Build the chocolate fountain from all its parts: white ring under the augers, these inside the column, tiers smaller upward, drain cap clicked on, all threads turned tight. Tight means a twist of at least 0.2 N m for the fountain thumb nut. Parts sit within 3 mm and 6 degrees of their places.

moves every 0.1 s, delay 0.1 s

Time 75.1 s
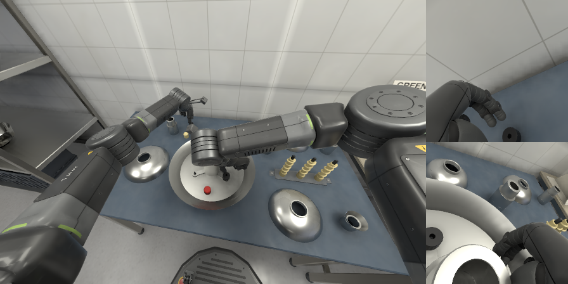C548 R514611318500600500580500559031t517524624i524569625m506570625r490540565l479539559e569541293 L466627407500600500508500400033t515477624i524429626m506429625r490459566l479461559e432572311 E510539

R506499476
R495500478t497497501
R488501485t497494502
R484500497t499494502
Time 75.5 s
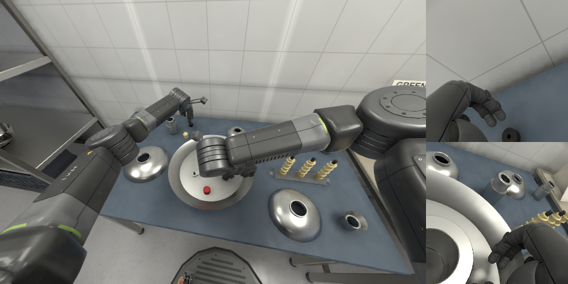C548 R517611311500600500580500560025t515531623i524569625m506570625r490540566l479539559e571541293 L466627407500600500508500400033t515477624i524429626m506429625r490459566l479461559e431573312 E510539

R485499508t501494502e485500503
R489499517t502495501e489499502
R494499522t507497501e494499501
R503498521t510502500e502499499
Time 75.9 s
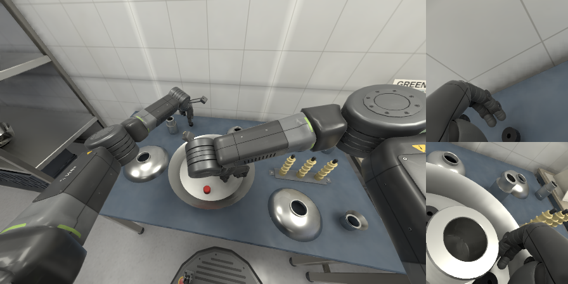C548 R511610312500600499580501560036t507519625i524569625m506570625r490540566l479539559e566541294 L466626406500600500508500400033t515477624i524429626m506429625r490459566l479461559e431572312 E510539

R512499515t509508500e510498498
R519499503t505510499
R519500492t502507499
R513499482t498505499
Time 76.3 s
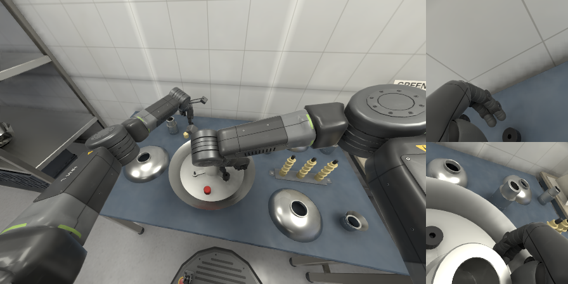C548 R514611318500600500580500560033t520522625i524569625m506570625r490540566l479539559e569540293 L466627407500600500508500400033t515477624i524429626m506429625r490459566l479461559e432572311 E510539

R505499476t495501500
R496500477t493497500
R488500483t492492501
R483501495t495489502
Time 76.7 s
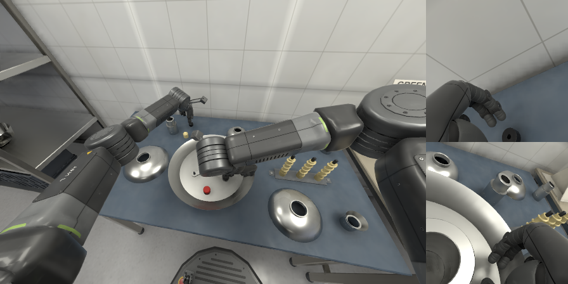C548 R517610311500600500580500559021t518534623i524569625m506570625r490540566l479539559e571540292 L466626406500600500508500400033t515477624i524429626m506429625r490459566l479461559e431572311 E510539

R483500507t498488502
R487500516t501490502
R493499521t506494501
R502499520t509500501
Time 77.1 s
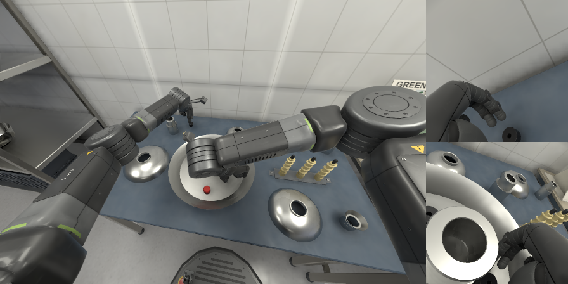C548 R512611312500600499580500560036t507519624i524569625m506570625r490540566l479539559e566542294 L466626407500600500508500400033t515477624i524429626m506429625r490459566l479461559e431572312 E510539

R511499515t509506500e508496498
R518499504t506510500
R519498493t502512499
R514499483t498511499
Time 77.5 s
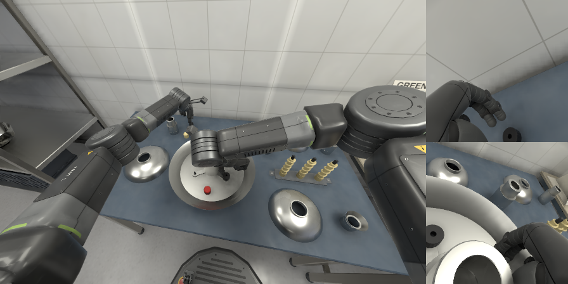C548 R514611318500600500580501560040t519515625i524569625m506570625r490540566l479539559e569541293 L466627407500600500508500400033t515477624i524429626m506429625r490459566l479461559e432572311 E510539

R507500476t494508499
R497500476t491500500
R488501482t490494501
R483500495t493490501
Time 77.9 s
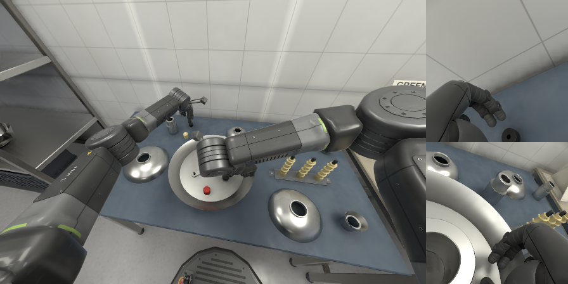C548 R517611311500600500580500559021t519534623i524569625m506570625r490540566l479539559e571541292 L466627407500600500508500400033t515477624i524429626m506429625r490459566l479461559e431572311 E510539

R483500507t496489502
R487499517t500491501
R493499521t505494501
R503499520t510500501
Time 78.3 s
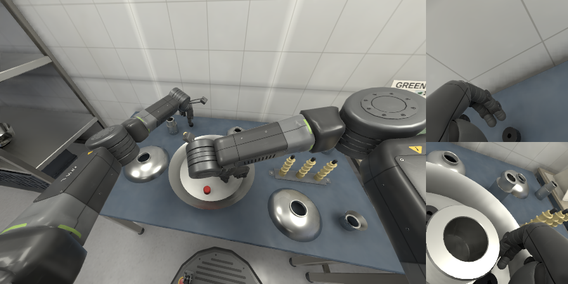C548 R512611312500600499580500560035t505520624i524569625m506570625r490540566l479539559e566542294 L466627407500600500508500400033t515477624i524429626m506429625r490459566l479461559e431573312 E510539

R512499515t511507501e509496498
R518499505t508511500
R519499495t503513499
R514499492t499511498
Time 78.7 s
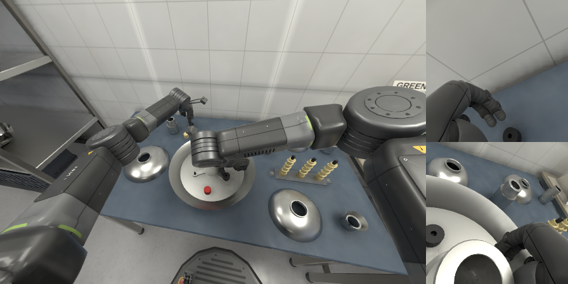C548 R514611318500600500580501560039t519516625i524569625m506570625r490540566l479539559e569541293 L466627407500600500508500400033t515477624i524429626m506429625r490459566l479461559e432573311 E510539

Rt494507499
Rt493502500
Rt494500500
Rt495498500
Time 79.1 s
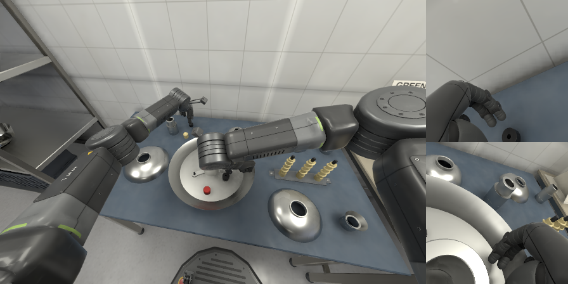C548 R517611316500600500580500560026t518529624i524569625m506570625r490540566l479539559e571541293 L466627407500600500508500400033t515477624i524429626m506429625r490459566l479461559e431573312 E510539

R501499498t496497500
R501499495t498495501
R501499493t499495501
R500499492t499494501
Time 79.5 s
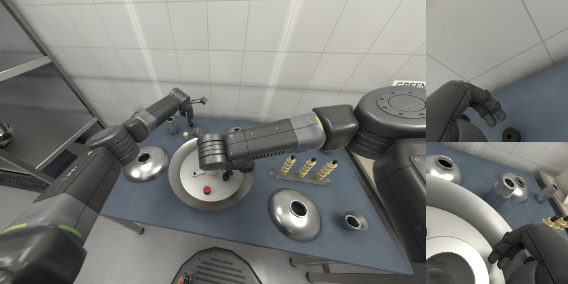C548 R517611315500600500580500560026t514529623i524569625m506570625r490540566l479539559e572541292 L466627407500600500508500400033t515477624i524429626m506429625r490459566l479461559e431573311 E510539

R499499492t499492501
R499499492t499491501
R498499491t500489501
R497500491t501488502
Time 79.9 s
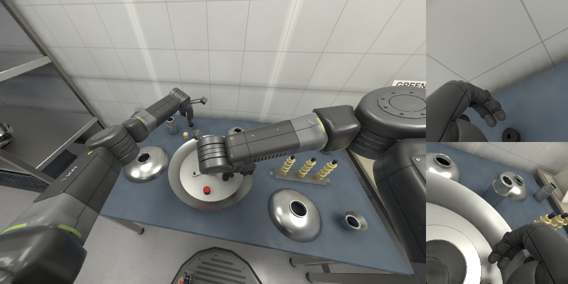C548 R517611313500600500580500560026t513530623i524569625m506570625r490540566l479539559e572541292 L466627407500600500508500400033t515477624i524429626m506429625r490459566l479461559e431573311 E510539

R496500492t501489502
R495500494t503490502
R495500494t503493501
R495499495t504496500
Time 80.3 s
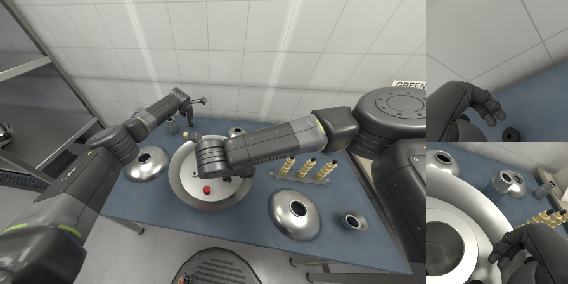C548 R516611311500600500580500560034t512521625i524569625m506570625r490540566l479539559e571541293 L466627407500600500508500400033t515477624i524429626m506429625r490459566l479461559e431573312 E510539

R495499497t504499500
R495499499t501503499
R495499500t500506499
R495499501t499506499
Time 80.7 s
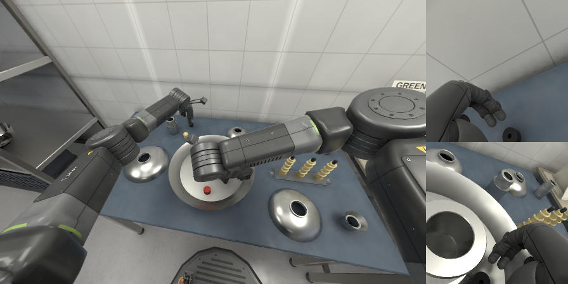C548 R514612310500600500580500560037t516518625i524569625m506570625r490540566l479539559e569542293 L466627407500600500508500400033t515477624i524429626m506429625r490459566l479461559e431573312 E510539

R496498503t500506500
R496498504
R497498505t504505500
R497499506
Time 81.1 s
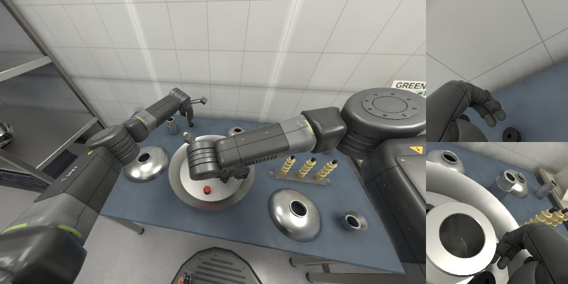C548 R512611311500600500580500560034t511521625i524569625m506570625r490540566l479539559e567542294 L466627407500600500508500400033t515477624i524429626m506429625r490459566l479461559e431573312 E510539

R498499507t507506499
R499499507t507508499
R500499507t508509499
R502499507t506511498
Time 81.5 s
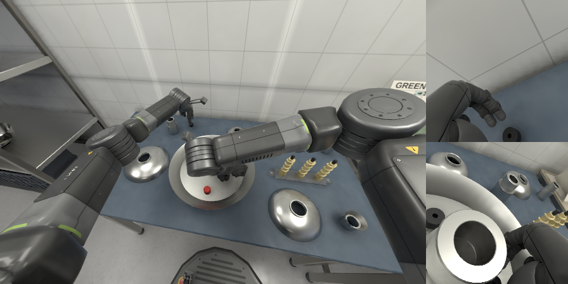C548 R511611313500600499580501560036t513519625i524569625m506570625r490540566l479539559e566542294 L466627407500600500508500400033t515477624i524429626m506429625r490459566l479461559e432573312 E510539

R503499507t504512498
R503499506t501511498
R504499505
R505499505t498506499e503495499
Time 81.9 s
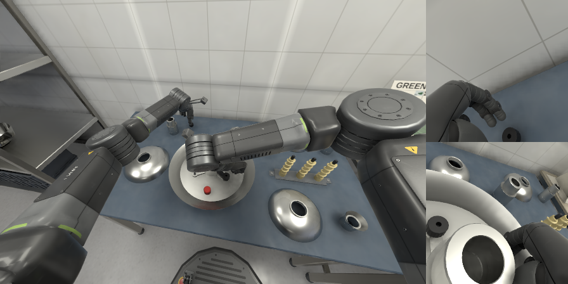C548 R511611315500600500580500560029t520526624i524569625m506570625r490540566l479539559e566542294 L466627407500600500508500400033t515477624i524429626m506429625r490459566l479461559e432573312 E510539

R505499503t497502500e504495499
R505498502t496496501e504497499
R506499501t497493501e504502500
R507499500t498493501e506499499
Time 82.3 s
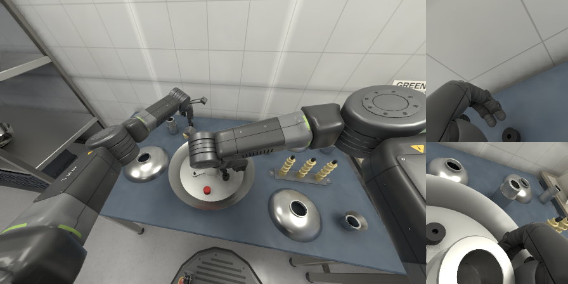C548 R512611317500600500580500560025t517530623i524569625m506570625r490540566l479539559e567541293 L466627407500600500508500400033t515477624i524429626m506429625r490459566l479461559e431573312 E510539

R507499498t498495501e506500499
R507499497t497496500
R507500496t495497500
R506500494
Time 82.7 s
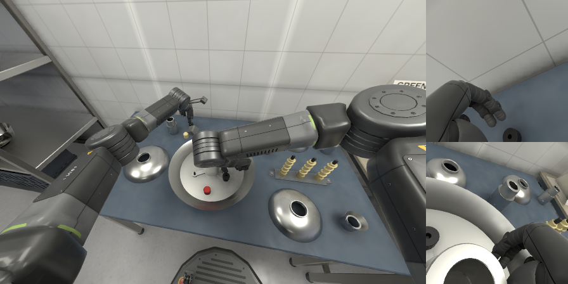C548 R515611317500600500580500560031t519524624i524569625m506570625r490540566l479539559e569541293 L466627407500600500508500400033t515477624i524429626m506429625r490459566l479461559e431572311 E510539

R506500493t493497500
R505500491t492497500
R504500490t490496500
R503500490t489495500
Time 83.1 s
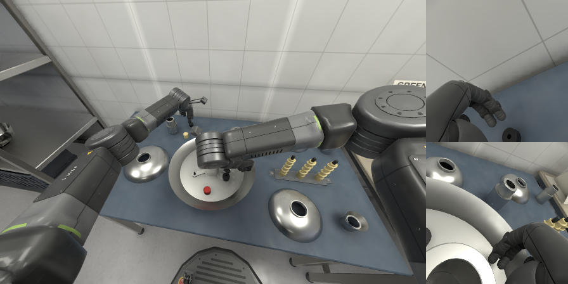C548 R517611316499600500580500559029t520526624i524569625m506570625r490540566l479539559e571541292 L466627406500600500508500400033t515477624i524429626m506429625r490459566l479461559e431572311 E510539

R502500489t488493501
R500499500500500500500t488491501
Rt494490501
Rt498491501
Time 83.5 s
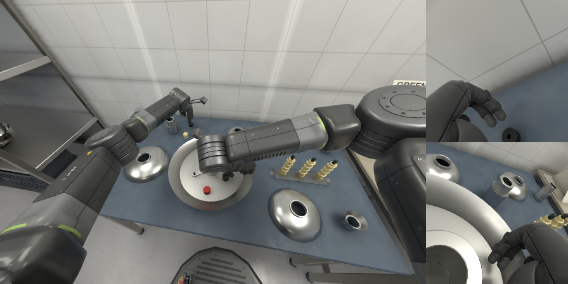C548 R517611315500600500581500559028t509527624i524569625m506570625r490540566l479539559e572541292 L466627407500600500508500400033t515477624i524429626m506429625r490459566l479461559e431573311 E510539

Rt502493501
Rt505493501
Rt506493501
R499497497t508493501
R502491495500499500500t509493501
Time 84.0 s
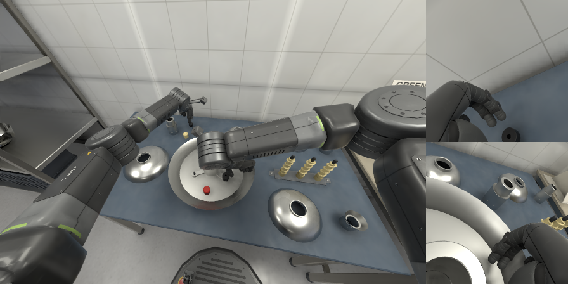C548 R517611316500600500581500559031t507524624i524569625m506570625r490540566l479539559e571541292 L466627407500600500508500400033t515477624i524429626m506429625r490459566l479461559e431573312 E510539

R502487492500494500500t509493501
R495489491500480500500t507493501
R488494490500466500500e512489495
R484498491500458500500t500502500e515490494
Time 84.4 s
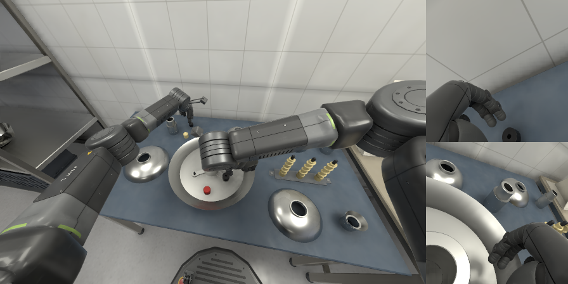C548 R517607314500600500573500568036t517519625i524569625m506570625r490540566l479539559e574538291 L466627407500600500508500400033t515477624i524429626m506429625r490459566l479461559e431572311 E510539

R484499491500457500500t497505500e517492493
R484500491500458500500t497506499e520496493
R486503492500464501500e518501494
R492510495500478501500t499502500
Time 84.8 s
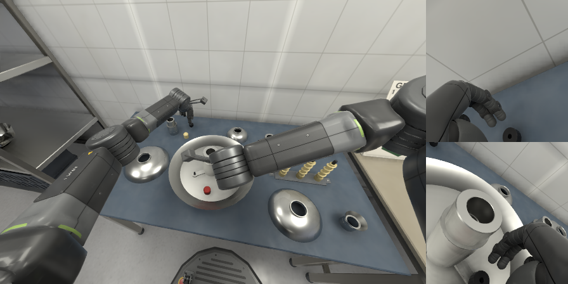C548 R511608311500600500524500597033t516522625i524569625m506570625r490540566l479539559e580535289 L466627407500600500508500400033t515477624i524429626m506429625r490459566l479461559e432573312 E510539

R497514497500491501500
R500510499500498500500
hold
hold
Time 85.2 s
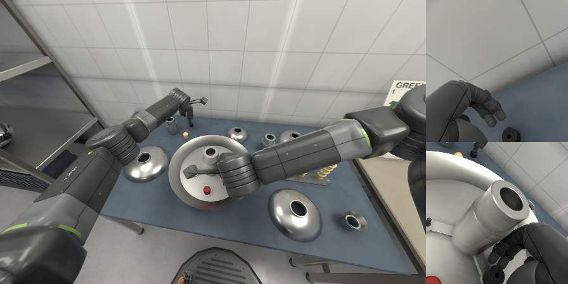C548 R508612309500600499503501600031t515524625i524569625m506570625r490540566l479539559e583538289 L466627407500600500508500400033t515477624i524429626m506429625r490459566l479461559e431573312 E510539

hold
Rt500502500m500499500
Rt500506500i500496500m500495500
Rm500495500
Rt500505500i500496500m500495500
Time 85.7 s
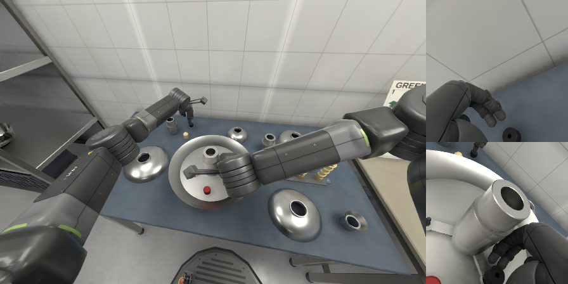C548 R508612310500600499503501600028t515526625i524569625m506569625r490540566l479539559e583538289 L466627407500600500508500400033t515477624i524429626m506429625r490459566l479461559e431573312 E510539

Rt500505500i500496500m500495500
Rt500502500i500496500m500497500
Rt500500499i500496500m500500499
Ri500495500m500500499
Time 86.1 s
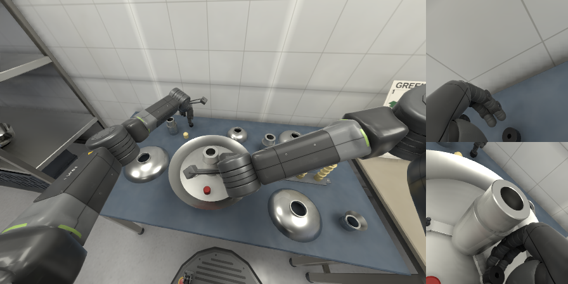C548 R508612310500600499503501600019t515530625i524563625m507565626r490540566l479539559e583538289 L466627407500600500508500400033t515477624i524429626m506429625r490459566l479461559e431573312 E510539

Rt500510497i499497499m500494498
Rt501521494i499493497m499489496r500500497l500500498
Rt502525492i498491496m499488496
R501499499501506500500r500500497l501500497
R502499499501513500500t501522492r500500497
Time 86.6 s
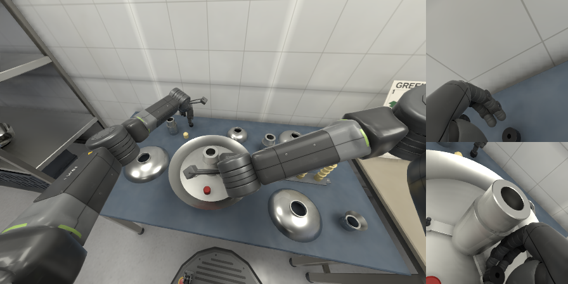C548 R508612310500600499503501600016t516532624i524562625m506564625r490540564l479539558e583538289 L466627407500600500508500400033t515477624i524429626m506429625r490459566l479461559e431573312 E510539

R502499500501518500500i498490497m500488495r500500497l501501498
R502499500500520500500t503525490i498489496m500486494r500500497l500500498
R502499500500521500500t504528489i498488496m499484493r500500497l500500498e483503506
R503499499500520500500t506530487i498488495m499483492l500500498
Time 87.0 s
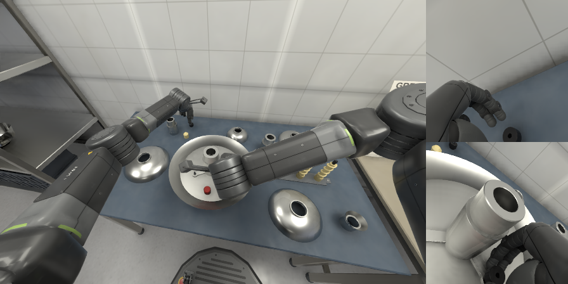C548 R508612310500600500524500597015t513532624i523561625m507564626r490540560l479540555e578539291 L466627407500600500508500400033t515477624i524429626m506429625r490459566l479461559e432573312 E510539

R503499499500520500500r500501497l500501498
R503499499500521500500l500501498
R502499499500521500500i498489496l500501498
R502499499500520499500e484503503
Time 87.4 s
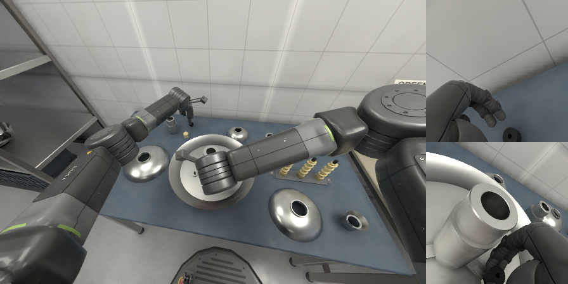C548 R508611310499600500549500587015t513533624i524560624m508564626r491541557l479540553e572540292 L466626406500600500508500400033t515477624i524429626m506429625r490459566l479461559e431572311 E510539

R503499499500517499500t508530487m497482492r499501499l500501499
R503499498500512500500
R503499498500509500500t510530487r499502499
R503499498499508500500
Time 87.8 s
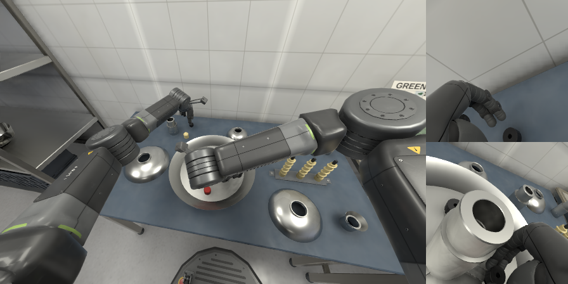C548 R509612310500600501567499574014t511533624i524559624m507565626r490542556l478541551e567542294 L466627407500600500508500400033t515477624i524429626m506429625r490459566l479461559e432573311 E510539

R503499498499507500500e495497500
R503499498500507500500t511530487
R503499498500507500500
R503499498500508500500
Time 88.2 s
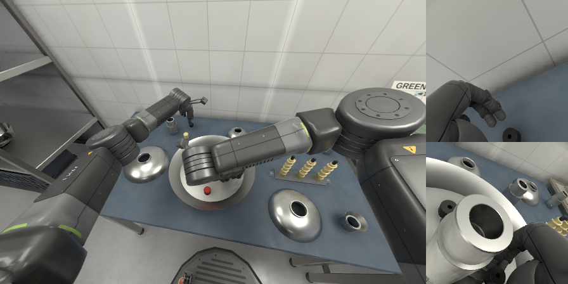C548 R508612310500600501573500568014t512533624i524559624m507565626r490543556l478542551e565542294 L466627407500600500508500400033t515477624i524429626m506429625r490459566l479461559e432573311 E510539

R503499498500508500500
R503499498500508499500
R503499498499508499500t512531487
R503499498499508500500
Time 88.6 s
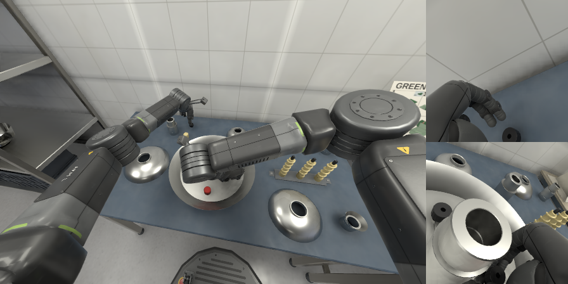C548 R509612310500600501579499561014t512533624i524559624m507565626r490543556l478542551e563543294 L466627407500600500508500400033t515477624i524429626m506429625r490459566l479461559e432573311 E510539

R503499498500508500500
R503499497500507500500
R503499497500507500500t513531486m498481491
R501499499500499500500
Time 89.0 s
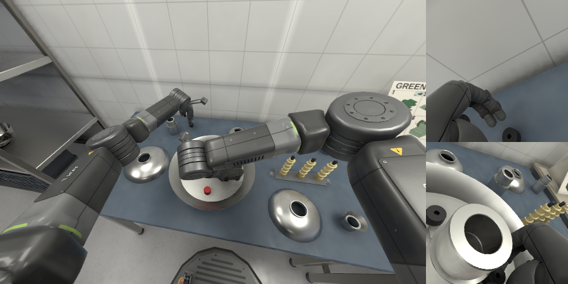C548 R509612310500600501585499553014t512533624i524559624m507565626r490543556l478542551e562544294 L466627407500600500508500400033t515477624i524429626m506429625r490459566l479461559e432573311 E510539

hold
hold
hold
hold
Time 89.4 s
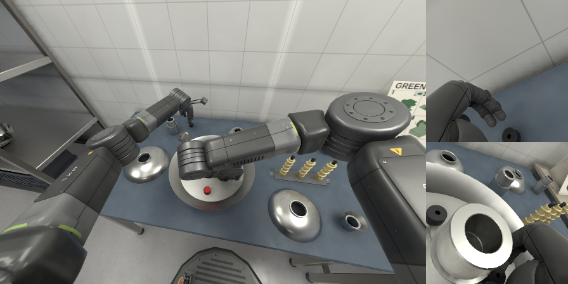C548 R508612311500600501584499555014t514533624i524559624m506565626r490543556l478542551e562544294 L466627407500600500508500400033t515477624i524429626m506429625r490459566l479461559e432573312 E510539

L501507499
L500514500
L500518499
L501515499
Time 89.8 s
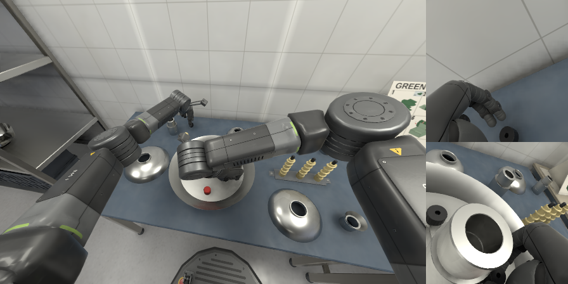C548 R508612311500600501584499555014t514533624i524559624m505565626r490543556l478542551e562544294 L466630407500600500508500400033t515477624i524429626m506429625r490459566l479461559e433574311 E510539

L501510498
hold
Rt512530486i497489495
hold
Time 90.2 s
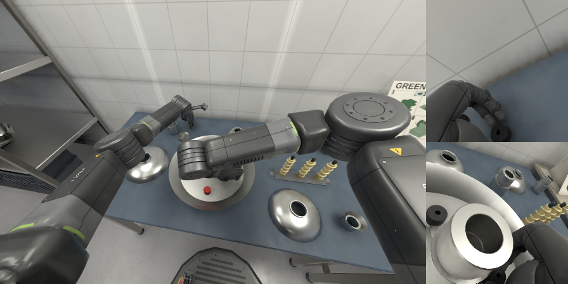C548 R508612311500600501584499555014t515533624i523559624m505565626r490543556l478542551e562544294 L466635407500600500508500400033t515477624i524429626m506429625r490459566l479461559e435576311 E510539

hold
Rt506516495i499494498m500490496 Lt500495500i500506500m500504500
Rt499500500i501500500m500499500
Rt499499500i501501500m500501500 Lt500495500i500507500m500505500
Rt500499500i500502500m500502500 Lt500495500i500507500m500505500
Rt500499500i500502500m500502500 Lt500495500i500507500
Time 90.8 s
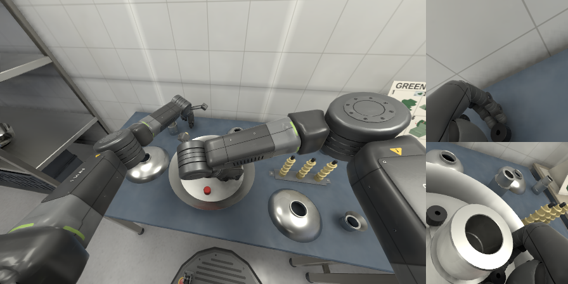C548 R508612311500600501584499555017t514531624i524560624m506566626r490543556l478542551e562544294 L466635407500600500508500400023t515472624i524435626m506433625r490459566l479461559e435576311 E510539

Rt500498500i500503500m500502500 Lt501500500i500503499m500505500
Rt500491500i500509501m500507500r500499504l500499503 Lt500501499i499501499m500505500
Ri500509501m500505500 Lt501494498i499505498m500501499
Rt500494500i500506501m500502500r500498507l501498506 Lt501488497i499506499m500501499r500500498l500500498
